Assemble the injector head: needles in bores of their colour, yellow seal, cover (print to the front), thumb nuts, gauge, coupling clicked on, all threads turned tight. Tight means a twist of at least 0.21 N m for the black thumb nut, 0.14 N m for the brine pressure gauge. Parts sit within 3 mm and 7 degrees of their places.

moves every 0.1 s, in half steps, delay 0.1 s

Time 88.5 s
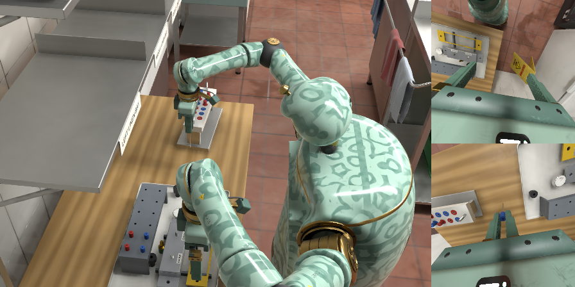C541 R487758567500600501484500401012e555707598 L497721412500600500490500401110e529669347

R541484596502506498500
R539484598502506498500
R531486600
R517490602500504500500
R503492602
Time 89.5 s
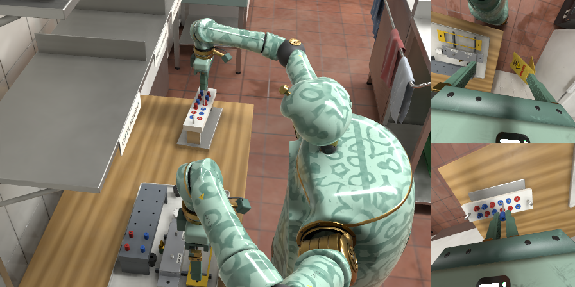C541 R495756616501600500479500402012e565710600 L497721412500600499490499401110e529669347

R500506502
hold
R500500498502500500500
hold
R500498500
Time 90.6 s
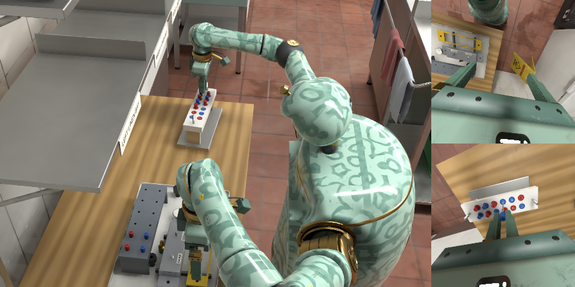C541 R494759617501600501479501402012e565711600 L497721412500600499490499401110e529669347

R502520498
R500530500
R500540500
R500546500500500502500e504500502
R502548500
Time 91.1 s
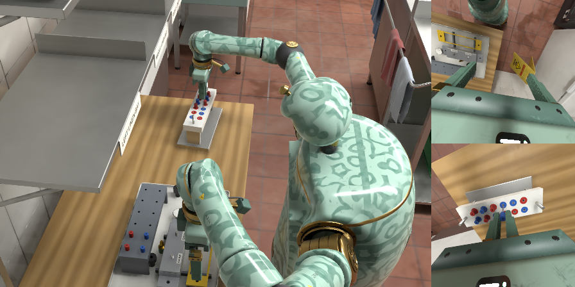C541 R494767617501600501479501402012e565712600 L497721412500600499490499401110e529669347

R502546500
R502542500
R500524500
R500508500
hold
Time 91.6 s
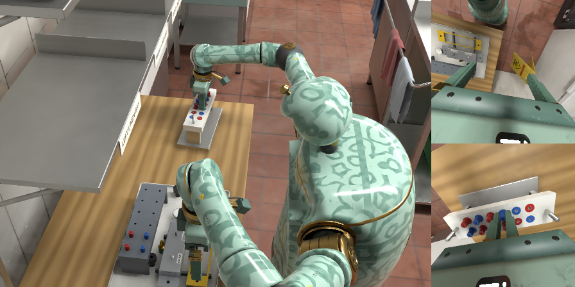C541 R495778617501600501479501402012e565713600 L497721412500600499490499401110e529669347

hold
hold
hold
R500498500500500500506
hold
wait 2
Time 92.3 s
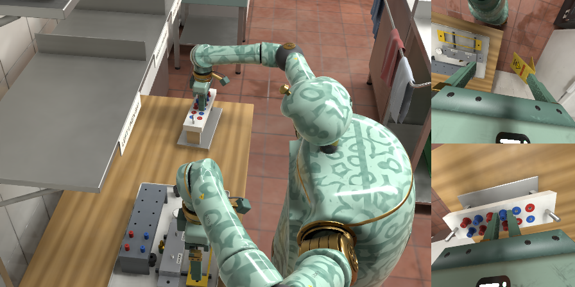C541 R494778617500600501479501402018e565713600 L497721412500600499490499401110e529669347

R502484498
R502456498
R496444480
R491452448500500500503
R485470420500500498504
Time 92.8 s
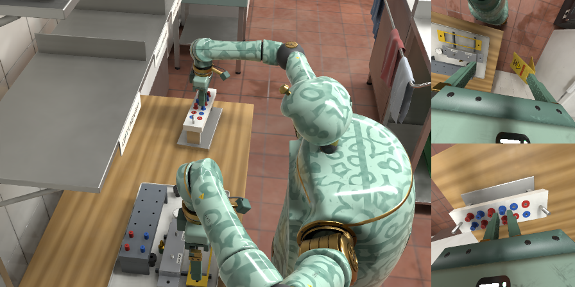C541 R494769614500600501479501402019e565711600 L498721412500600499490499401110e529669347

R481486402
R479498394
R479504392
R477506392
R477508392498498500500e452490487
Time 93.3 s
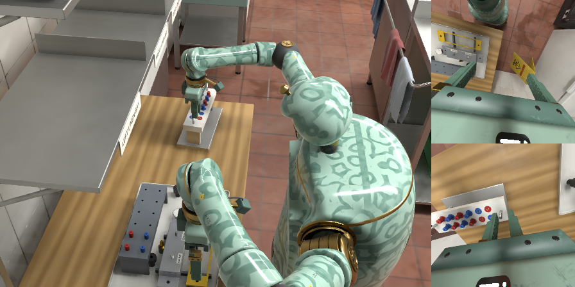C541 R488767586500600502479502402022e558711599 L497721412500600499490499401110e529669347

R475508392
R475508394500496500500
R475510394
R475510394498498500500
R475510394498496500500
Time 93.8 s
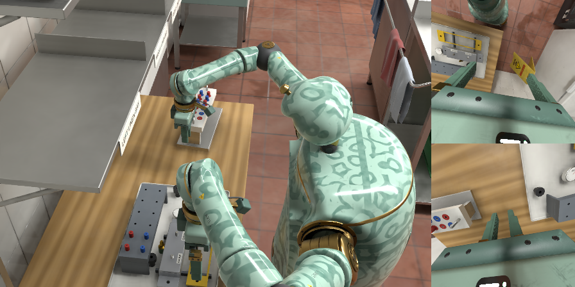C541 R481769560500600502481502402022e544709594 L497721412500600499490499401110e529669347

R475508394
R475508394498498500500
R473508394498498500500
R473508394500496500500
R475508394
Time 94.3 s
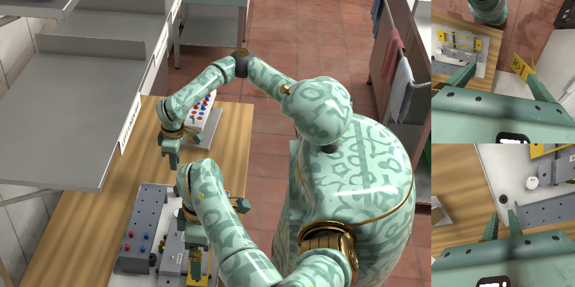C541 R472773527501600501484502401022e520708577 L497721412500600499490499401110e529669347

R475508394498498502500
R473508394498496502500
R473508394
R473508394
R473508396498498502500
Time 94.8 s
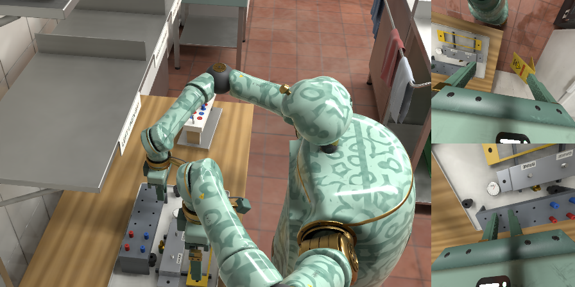C541 R465775498500600502487502401022e504709554 L497721412500600499490499401110e529669347

R473508396498496502500
R475512408
R477516432500498502500
R482514460
R490506486
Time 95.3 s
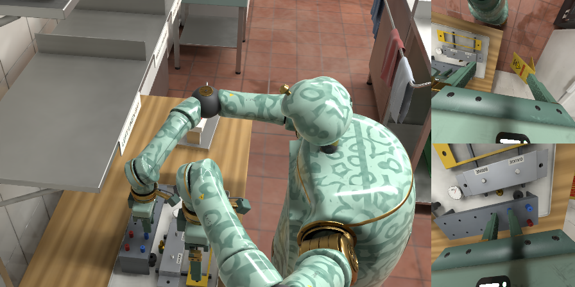C541 R458779474500600502489502401022e498712533 L497721412500600499490499401110e529669347

R496500500
hold
hold
R500512500
R500524502498500500500
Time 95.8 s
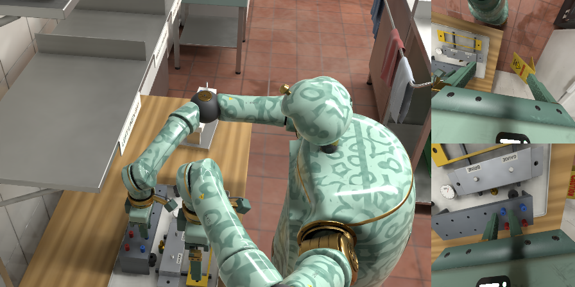C541 R457779473499600501489501401022e498713532 L497721412500600499490499401110e529669347

R500528502
R500524502
R502512500
hold
R500500500
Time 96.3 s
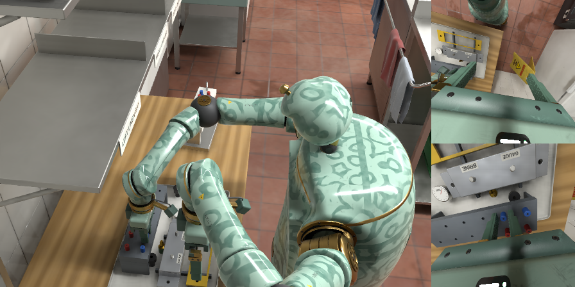C541 R457785473500600500489500401022e498716532 L497721412500600499490499401110e529669347

R500500500500500500487
hold
hold
hold
R502494500
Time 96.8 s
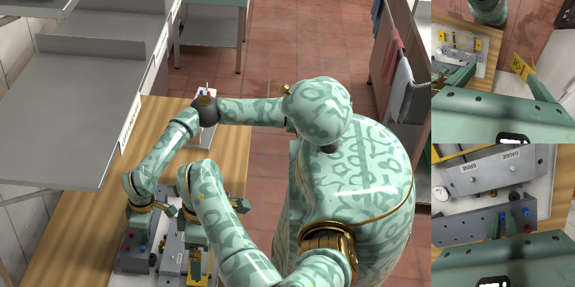C541 R457785473500600500489500401012e498717532 L497721412500600499490499401110e529669347

R502472500
R500446500
R502426500
R504418502
R506428510
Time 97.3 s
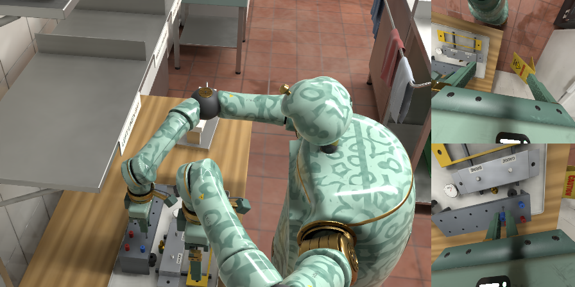C541 R457771474499600500489500401012e498707534 L497721412500600499490499401110e529669347

R510446524
R519470556
R529488584
R533496598
R535500602
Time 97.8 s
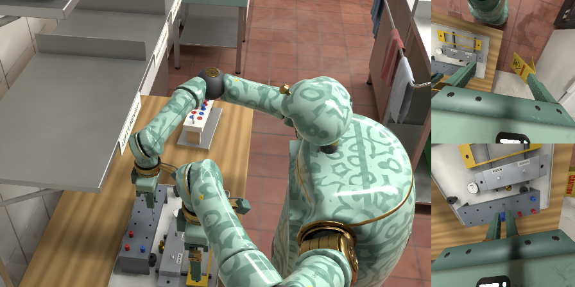C541 R462763487499600500489500401012e502702546 L497721412500600500490500401110e529669347

R535500602
R535498602
R535498602
R535498602
R535496602
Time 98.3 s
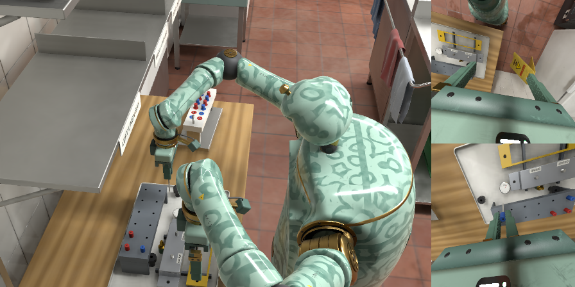C541 R473762518499600500489500401012e518702575 L497721412500600500490500401110e529669347

R535494602
R533492602502504500500
R533490602
R535488602500504498500
R535488602500504498500
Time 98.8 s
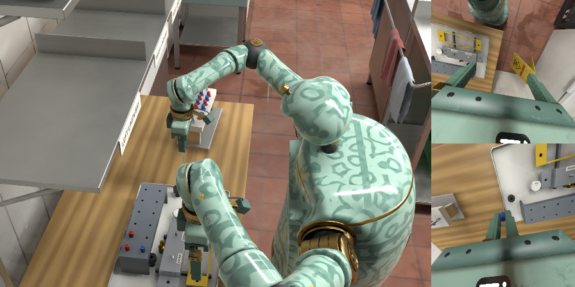C541 R482759546499600500486500401012e539704591 L497721412500600500490500401110e529669347

R533488602502504498500
R533488602502506498500
R533488602
R533488602502504500500
R533488602502504500500
